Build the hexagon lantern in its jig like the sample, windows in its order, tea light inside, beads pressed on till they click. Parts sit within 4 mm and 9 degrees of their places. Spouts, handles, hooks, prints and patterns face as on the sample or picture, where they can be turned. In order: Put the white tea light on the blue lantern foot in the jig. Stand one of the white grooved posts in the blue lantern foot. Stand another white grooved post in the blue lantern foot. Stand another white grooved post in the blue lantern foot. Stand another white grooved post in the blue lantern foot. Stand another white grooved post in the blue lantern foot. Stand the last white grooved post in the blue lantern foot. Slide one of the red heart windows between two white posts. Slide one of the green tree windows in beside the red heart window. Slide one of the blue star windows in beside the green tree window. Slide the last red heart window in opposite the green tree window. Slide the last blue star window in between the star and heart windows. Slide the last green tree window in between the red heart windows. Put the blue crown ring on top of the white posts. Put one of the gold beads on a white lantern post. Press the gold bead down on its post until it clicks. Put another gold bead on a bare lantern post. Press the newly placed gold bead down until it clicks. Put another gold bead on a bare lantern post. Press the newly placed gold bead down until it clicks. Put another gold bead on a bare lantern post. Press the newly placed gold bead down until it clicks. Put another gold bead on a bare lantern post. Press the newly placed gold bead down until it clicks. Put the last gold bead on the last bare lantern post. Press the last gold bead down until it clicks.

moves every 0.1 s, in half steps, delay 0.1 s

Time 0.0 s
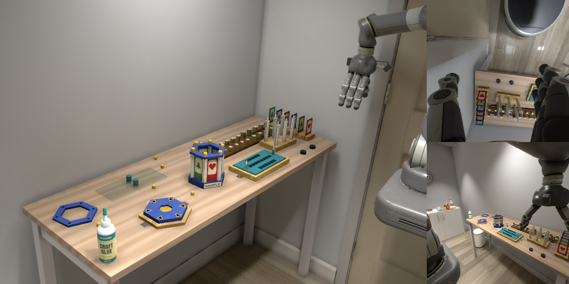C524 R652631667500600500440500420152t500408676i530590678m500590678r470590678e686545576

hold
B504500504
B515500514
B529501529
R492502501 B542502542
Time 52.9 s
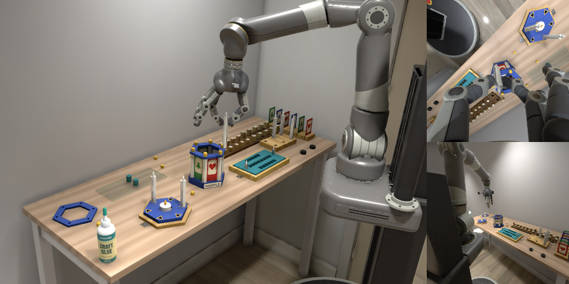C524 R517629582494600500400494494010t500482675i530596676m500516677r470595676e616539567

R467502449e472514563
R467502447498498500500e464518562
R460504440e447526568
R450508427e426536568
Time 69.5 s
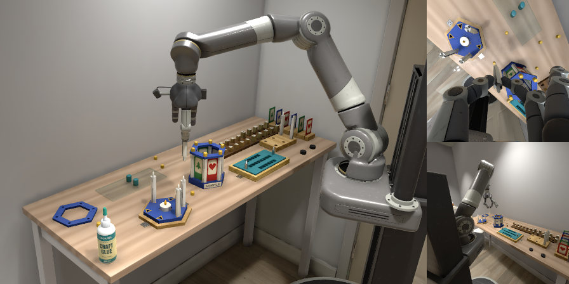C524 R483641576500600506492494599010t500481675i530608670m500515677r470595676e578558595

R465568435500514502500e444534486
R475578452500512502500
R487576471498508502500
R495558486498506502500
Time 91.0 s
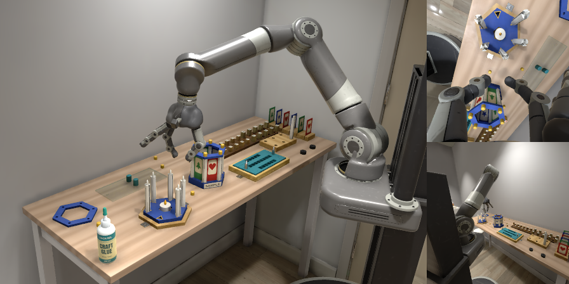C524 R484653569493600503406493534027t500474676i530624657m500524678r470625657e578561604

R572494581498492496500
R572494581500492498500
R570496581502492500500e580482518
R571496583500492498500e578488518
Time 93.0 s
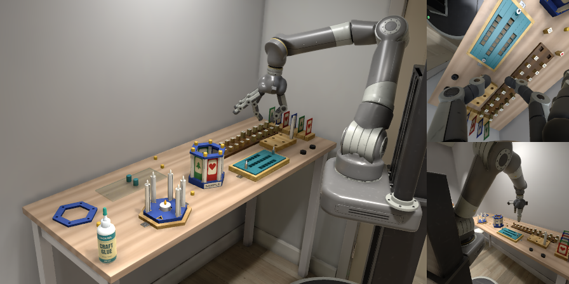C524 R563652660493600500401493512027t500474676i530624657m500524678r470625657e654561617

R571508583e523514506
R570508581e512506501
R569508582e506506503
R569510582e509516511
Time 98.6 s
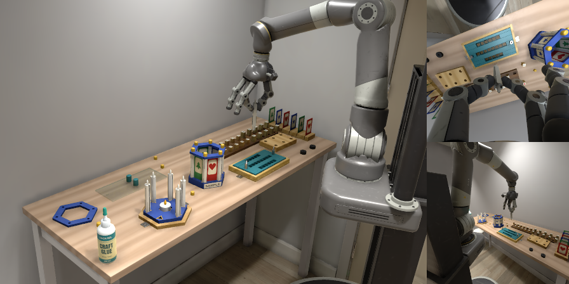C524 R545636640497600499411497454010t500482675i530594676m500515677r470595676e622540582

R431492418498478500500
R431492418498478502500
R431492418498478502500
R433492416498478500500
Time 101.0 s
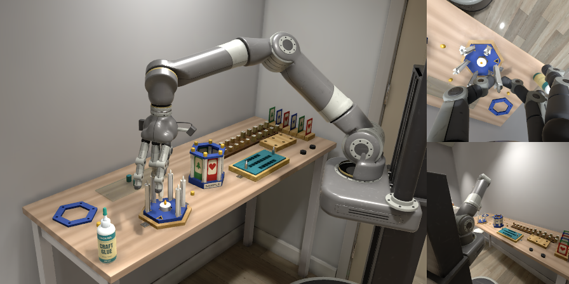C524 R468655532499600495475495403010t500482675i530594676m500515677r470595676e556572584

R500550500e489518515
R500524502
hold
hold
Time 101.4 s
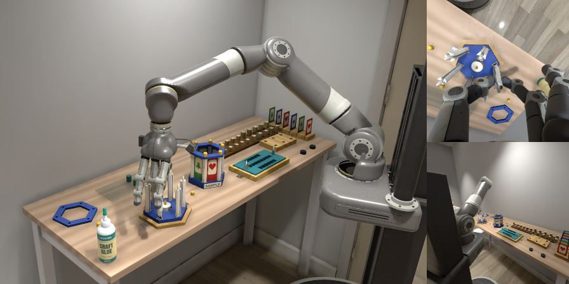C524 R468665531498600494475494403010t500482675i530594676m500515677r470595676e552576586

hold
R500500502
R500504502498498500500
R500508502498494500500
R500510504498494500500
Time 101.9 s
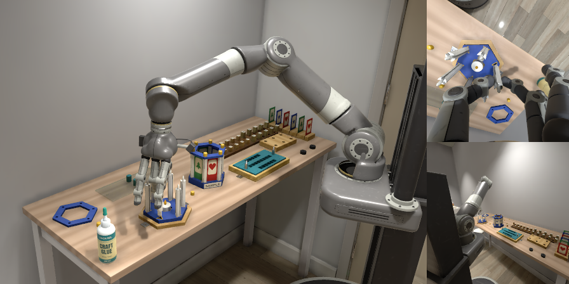C524 R468665531498600494476493403010t500482675i530594676m500515677r470595676e552576586

R502510502
R502512500
R500512500
R500512500
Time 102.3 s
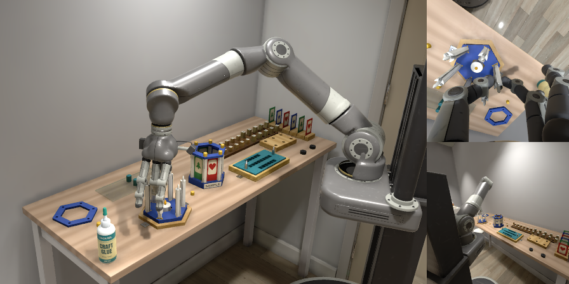C524 R469667532498600493478492403010t500482675i530594676m500515677r470595676e552577587

R500510500
R500512500
R500514500
R500514502
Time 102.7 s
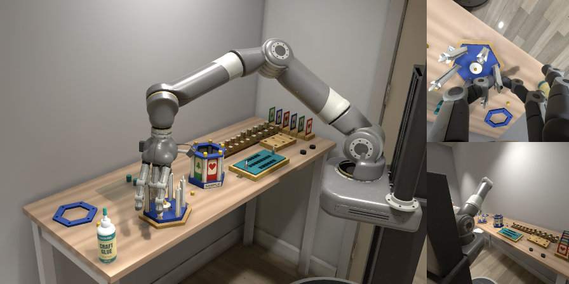C524 R468670532498600493478492403010t500482675i530594676m500515677r470595676e552578587

R500514502
R500514500
R500510500
hold
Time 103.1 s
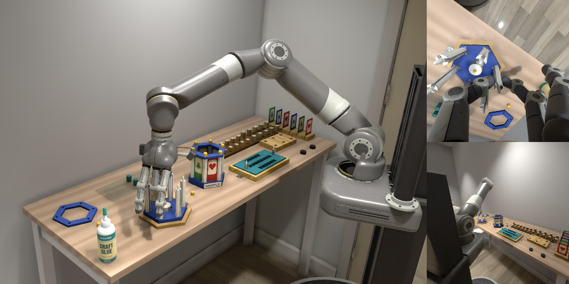C524 R468672532498600493478492403010t500482675i530594676m500515677r470595676e551579588

R500506502t500518492m500472487
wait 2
R500504500
R500500500t500516493m500475488
Rt500508497m500488495
R500500502t500499500m500500501
Rt500498500m500501500
R500500500t500497500m500502500
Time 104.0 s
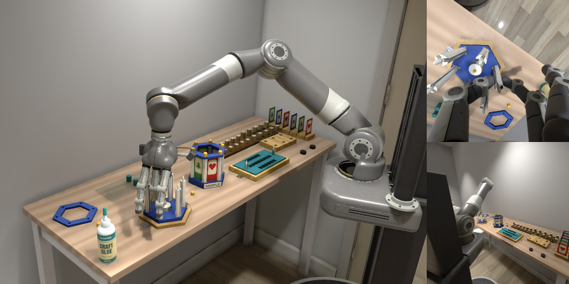C524 R468672532498600493478492403012t500481675i530594676m500516678r470595676e551579588

Rt500496500m500503499
Rt500494500i500511494m500507499r500511494
Ri500520489m500506500r500517491
Rr500517490
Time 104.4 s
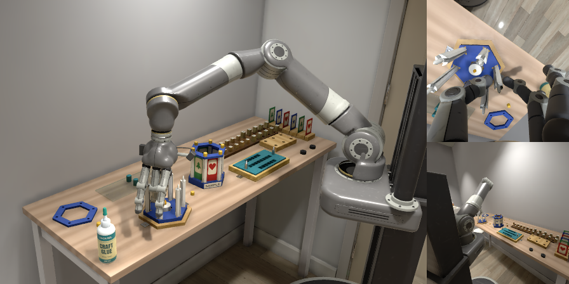C524 R468672532498600493478492403022t500476675i530600673m500522677r470600674e551579588

Rt500498501i500514491r500515490
Ri500512491r500513490
Ri500510492r500510493
Rr500507495
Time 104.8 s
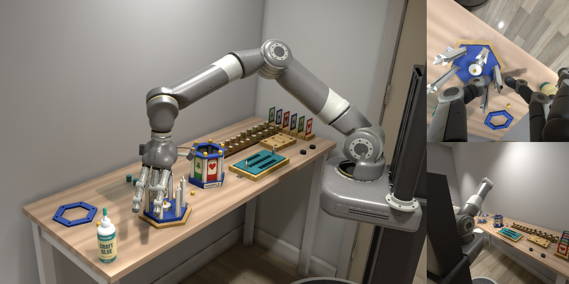C524 R468672532498600493478492403027t500473676i530620661m500524678r470619661e551579588

Ri500503497r500503497
Rr500501499
Rt500502500i500501499m500499501
R500488500t500506500m500496501
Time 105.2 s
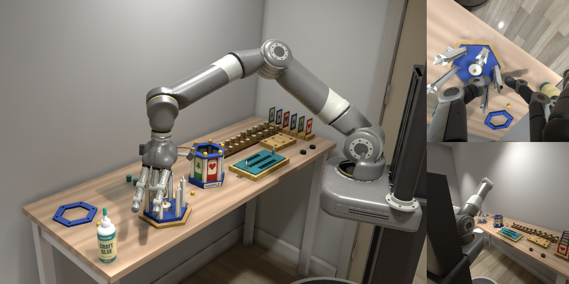C524 R468672532498600493478492403027t500473676i530624657m500524678r470622660e551579588

R500472500r500503497
R500454500t500506500m500494500
R500442500t500505498i500499501m500492497r500502498
R511444509500502500500t500501500i500501500m500498500r500503497
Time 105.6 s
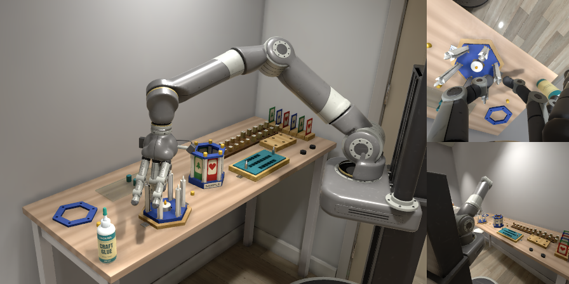C524 R468664532498600493478492403016t500479676i530624657m500519678r470621660e553576587

R524452522502506500500t500501500m500499500r500505496e532470515
R543462546502518500500m500501501
R561472566502528498500i500499501
R572482577500532498500r500501499
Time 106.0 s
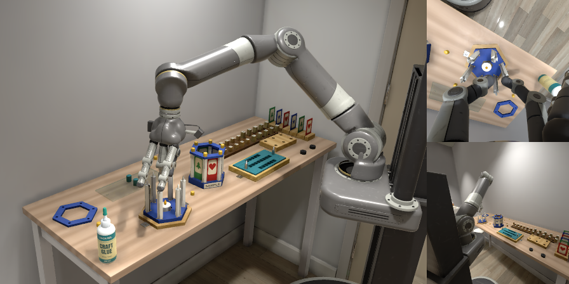C524 R475655539497600494469493405013t500481676i530625656m500517678r470624657e560569590

R572488581500534498500
R571492583502534498500e583456528
R571496583502532496500
R571498585502532496500
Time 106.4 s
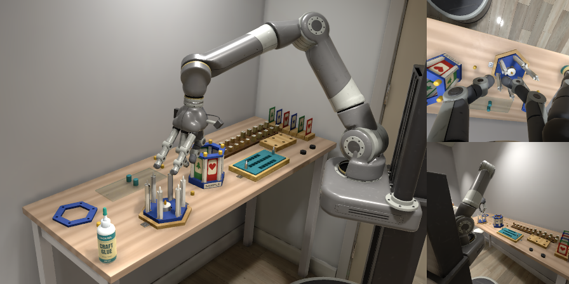C524 R493652559496600495444494418013t500481676i530625657m500517678r470625657e584555598

R571498585502530498500
R571498585502530498500
R569500584500530498500e577470486
R567502584500528498500e572474481
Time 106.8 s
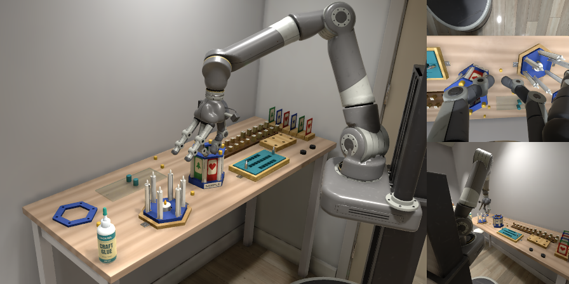C524 R507652576496600497428495431013t500481676i530625657m500517678r470625657e598549596

R569502586502528498500e565476469
R569502586502528498500e558478462
R569502586502528498500e550480457
R569502586502528498500
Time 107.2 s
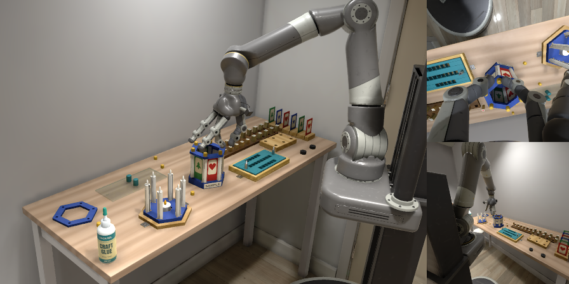C524 R522653595495600498415495448013t500481676i530625657m500517678r470625657e613543590

R569504586500526500500
R569504586500526500500
R567504588502528500500
R569506586502528498500
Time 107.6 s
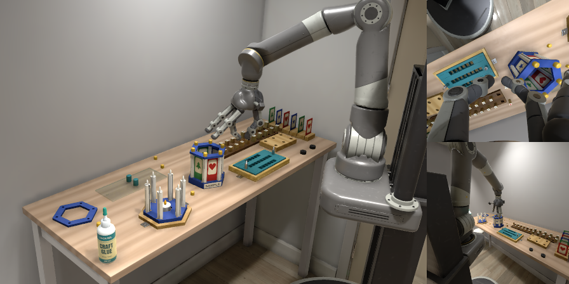C524 R537653614495600499406495467013t500481676i530625657m500517678r470625657e620540579

R569506586502526498500e498498482
R569504586500524500500e499500494
R567504586500526500500
R569506586502526500500
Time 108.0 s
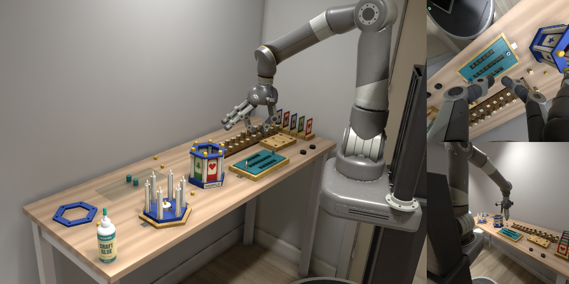C524 R552655633494600500401494486013t500481676i530625657m500517678r470625657e621539574

R569508586502526500500
R567508584502526500500e516506535
R567508586502524500500
R567508586502524500500
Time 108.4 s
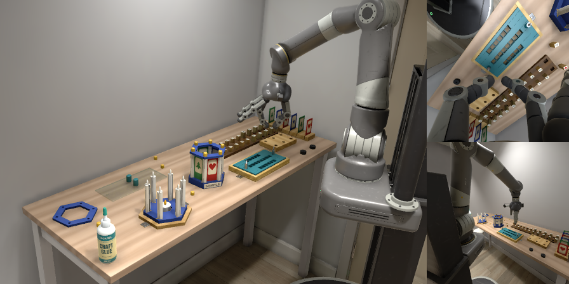C524 R567656652494600501400494506013t500481676i530625657m500517678r470625657e625540582

R571508585502526500500
R569510584502526500500
R567510584500524500500
R569510584500524500500
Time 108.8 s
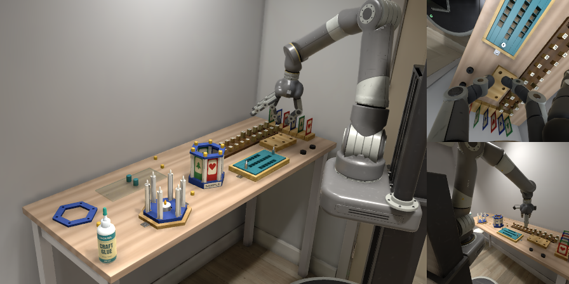C524 R584659673494600502404494528013t500481676i530625657m500517678r470625657e632544595

R569512584502526500500
R569512584502524502500
R569512584502524502500
R569514584502526502500
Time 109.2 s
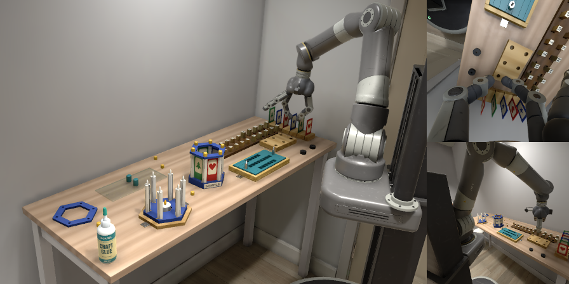C524 R598661689493600503410493543013t500481676i530625657m500517678r470625657e636548604

R569514582502526500500
R568516580502524500500
R566518578502524502500
R555518563502520502500
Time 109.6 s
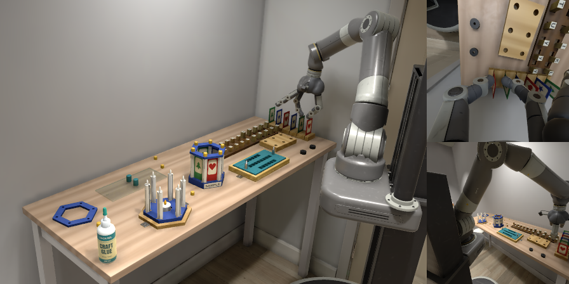C524 R613665708493600505420492560013t500481676i530625657m500517678r470625657e641555615

R538514542500512500500
R518508520
R505504508
R500500500502500500500
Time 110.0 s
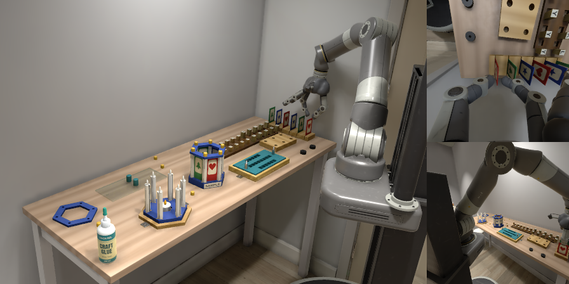C524 R620667716493600505425492566013t500481676i530625657m500517678r470625657e643561623

hold
hold
hold
R500516500
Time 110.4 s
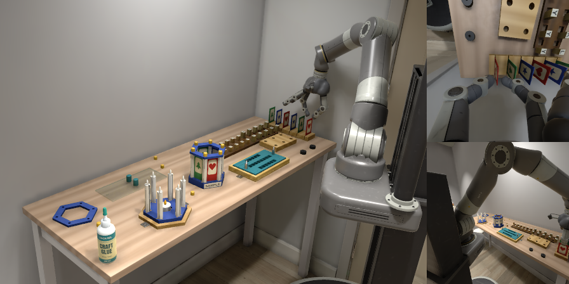C524 R620667716493600506425491566013t500481676i530625657m500517678r470625657e643561622

R500532500
R498536498
R498526498
R500514498
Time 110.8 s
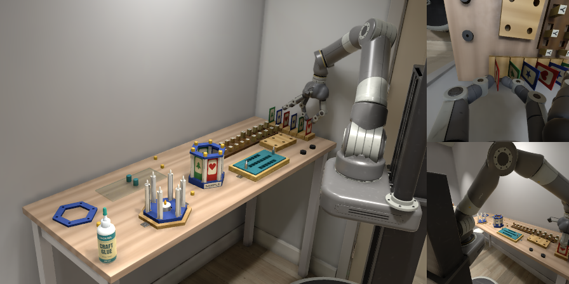C524 R620673716493600505425491566013t500481676i530625657m500517678r470625657e644563624

hold
hold
Rt500504500m500496500
Rt500505500m500495500
Rm500495500
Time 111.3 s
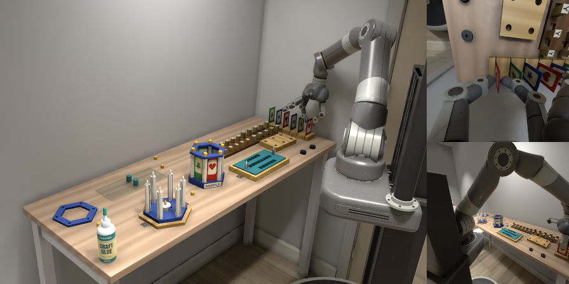C524 R620675716493600506425491566012t500482676i530625657m500516678r470625657e644563624

Rt500505500m500495500
Rt500505500m500495500
Rt500505500m500495500
Rt500501500m500498499
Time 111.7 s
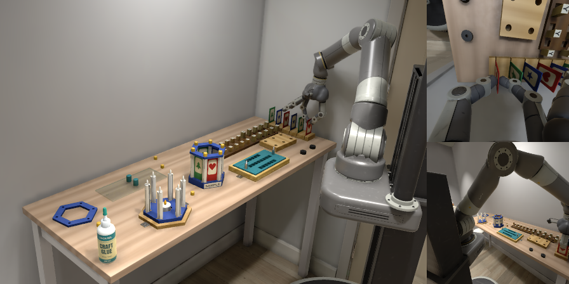C524 R620675716493600506425491566000t500488676i530625657m500510679r470625657e644563624

Rt500503498i500497502m500494496r500496503
Ri500493506m500492496r500493506
Rt500505498i500493506m500492497r500493506
Ri500492506r500492506
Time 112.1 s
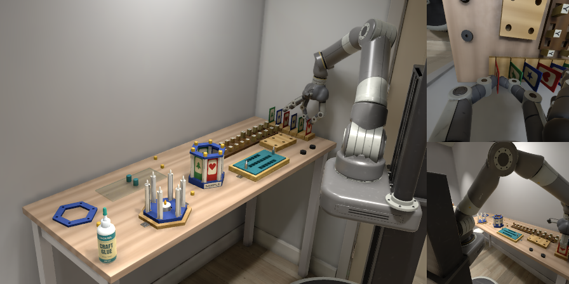C524 R620675716493600506425491566000t500488676i530621660m500509678r470621660e644563624

R500498500t500506498i500492506m500491497r500492506
R500486500t500507497i500492506m500489495r500492506
R500474500i500492505m500488495r500492505
R500466500t500507497i500492505r500492505
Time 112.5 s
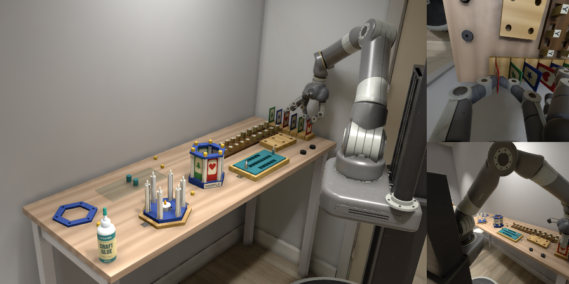C524 R620673716493600506425491566000t500488676i530612667m500509678r470612667e644563624

R498464498i500493504r500492505
R485468487500498500500i500492504r500492505
R467474475500494498500
R445472457500492498500i500494503e485472467
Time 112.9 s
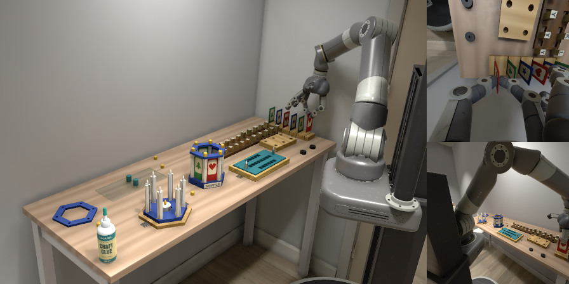C524 R619666715493600506425491566000t500488676i530603673m500509678r470603673e643560621

R430468441502492500500i500494502
R425468431502494500500
R421470430500492500500
R423472429498492500500
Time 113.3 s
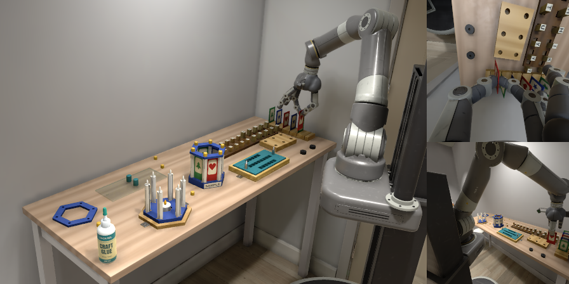C524 R605660703494600507421491561000t500488676i530595676m500509678r470599675e637552611

R424472427498494500500
R424472425500494500500
R424474425500492500500
R426476425500492500500
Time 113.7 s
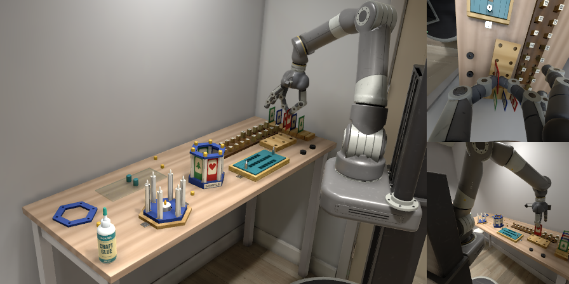C524 R588653687494600507418491557000t500489676i530594676m500509678r470599675e630546599

R426476423498494500500
R426476423498494500500
R426476423500494500500
R426478423500494500500
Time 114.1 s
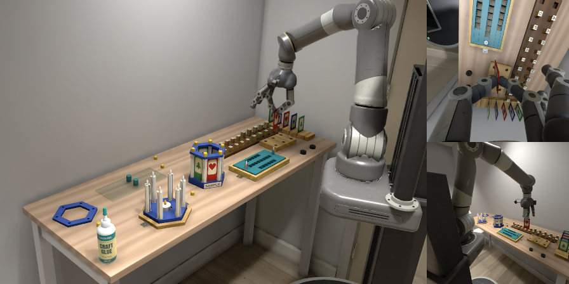C524 R571648670494600507415491552000t500489676i530594676m500509678r470599675e624541587

R426478423500494500500
R426480423498494500500
R428480421498494500500
R428482421500494500500
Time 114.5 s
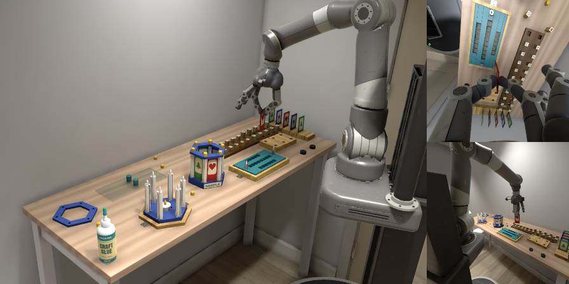C524 R555643652494600507413491549000t500489676i530594676m500509678r470599675e620540578

R428482421500494500500
R428482421500492500500
R428484421500492500500
R428486419500494502500e495502509
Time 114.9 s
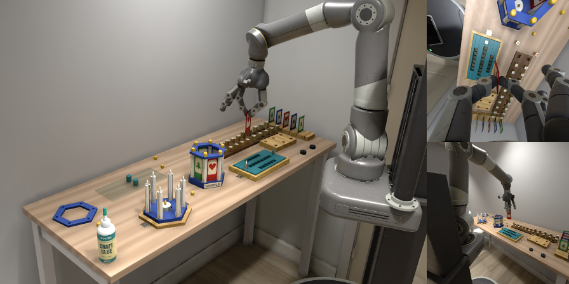C524 R539639635494600507411491544000t500489676i530594676m500509678r470599675e618539573

R428486421500494502500e492504519
R426484421500494500500e486506525
R425486415498494500500e477508532
R428490419498494500500e474510539
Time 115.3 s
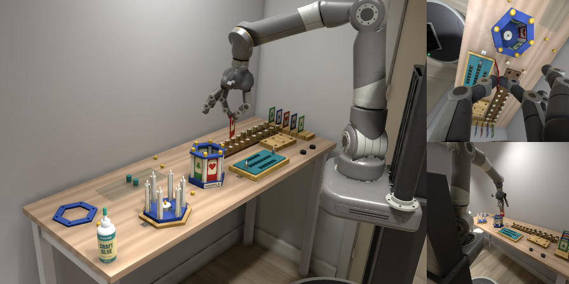C524 R523636617494599508409491540000t500489676i530594676m500509678r470599675e615540576

R428490421500492502500e464512542
R428492419500492502500e456516541
R428492419500494500500
R428494419500494500500
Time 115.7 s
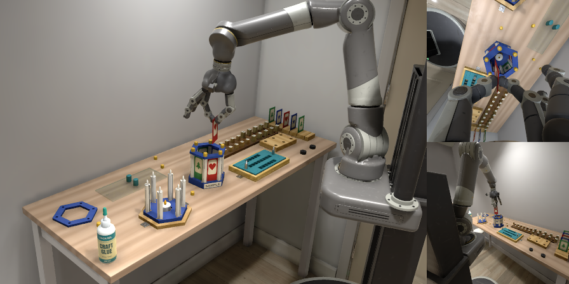C524 R507634599493599508407491535000t500489676i530594676m500509678r470599675e607543585

R426496419500494502500
R428498419500492502500
R428498419500492500500
R428502419500494500500
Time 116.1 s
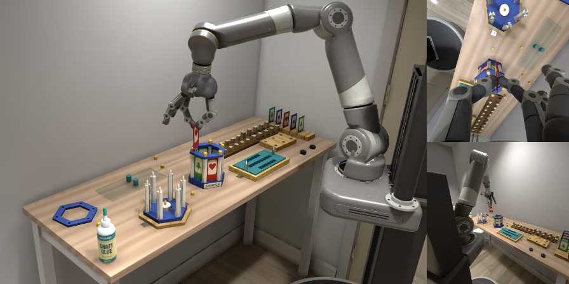C524 R489633579494600508405492530000t500489676i530594676m500509678r470599675e587551590

R428504419502494502500e416542488
R426506419502492502500e416546480
R426510421500492502500e417548470
R428518425500492502500e420548462
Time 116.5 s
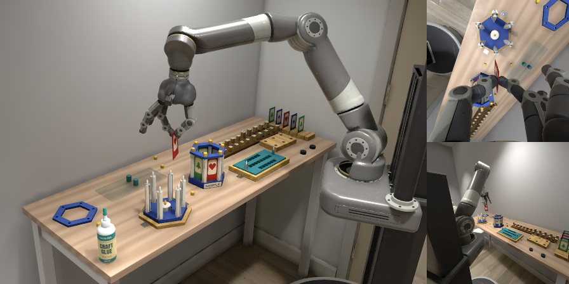C524 R475633563494599508404492526000t500489676i530594676m500509678r470599675e573558587

R435524430500492500500e427550457
R451526449500492502500e446540465
R469524469500494502500e470526481
R489512489500496502500e487510493
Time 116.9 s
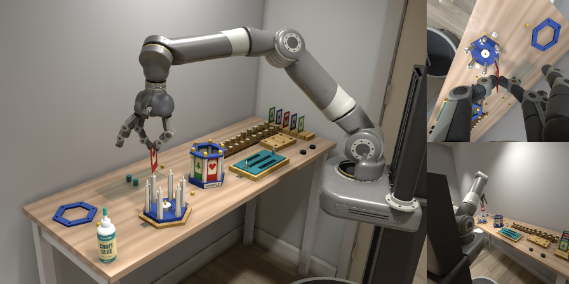C524 R460638548494599508402492520000t500489676i530594676m500509678r470599675e557569578

Re498500500
R500500502
hold
hold
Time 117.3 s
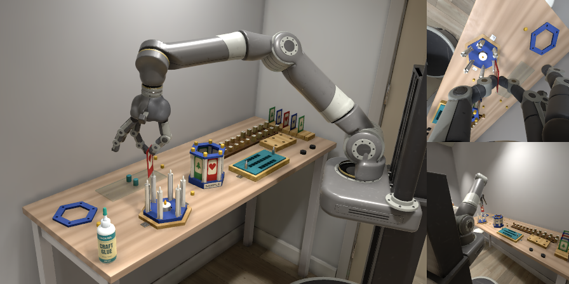C524 R459640546493599508402491518000t500489676i530594676m500509678r470599675e555570578

hold
R502502500500500502500
R502506500500500504500
R502512500500500504500
